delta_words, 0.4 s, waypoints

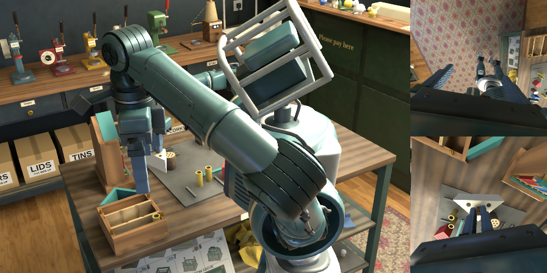R -207 761 1339, 0 100 -1, -90 0 44, 11. L -126 399 641, 0 100 0, -9 0 100, 110. Base. Camera 935, -2 48 88, 100 5 0

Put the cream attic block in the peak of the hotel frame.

R left 47 down 1 near 48 ccw 26 close 11 L right 0 B500500500
